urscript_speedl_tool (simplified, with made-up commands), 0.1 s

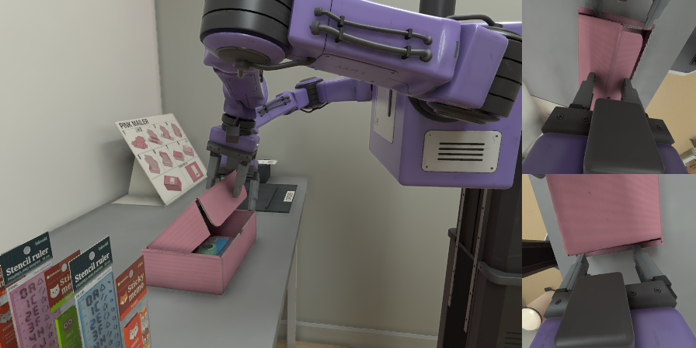R -70 277 838, -10 90 -43, -97 0 23, 83. L -80 200 730, -24 97 6, 95 25 -21, 49. Base. Camera 358, 0 23 97, 100 1 0

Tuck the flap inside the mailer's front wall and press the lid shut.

right: speedl(in_tool([0.000, 0.000, 0.000, 0.00, 0.00, 0.00]), a=5)
right: rq_move(28)
left: speedl(in_tool([0.002, 0.046, 0.051, 0.47, -0.03, 0.01]), a=5)
left: rq_move(122)
set_base([0.000, 0.000, 0.00])
